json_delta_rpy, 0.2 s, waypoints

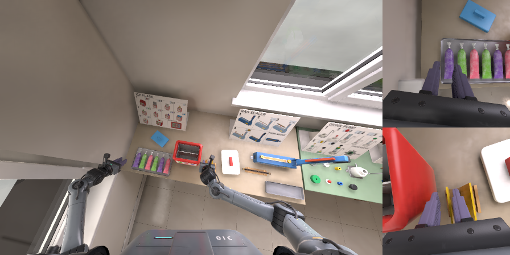R 312 -105 153, 45 -7 -89, -15 -99 0, 26. L 322 469 180, 50 -18 -85, -34 -94 0, 26. Base. Head 0 69. Camera 216 0 1075, 36 0 -93, 0 -100 0

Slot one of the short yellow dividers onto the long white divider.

{"right": {"position": {"x": -0.1, "y": 0.3, "z": -0.6}, "grip": 0.00}, "left": {"position": {"x": 0.0, "y": 0.1, "z": 0.0}}, "base": {"forward": 0.1, "left": -0.1, "turn_left": 0.0}}
